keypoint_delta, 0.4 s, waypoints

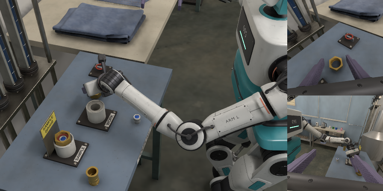R 62 652 1152, -11 20 -97, -99 0 12, 128. L -196 891 955, -36 68 64, 87 0 49, 74. Camera 940, 0 70 71, 100 1 0

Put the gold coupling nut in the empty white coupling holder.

R500500500 L497524505498501500498501499
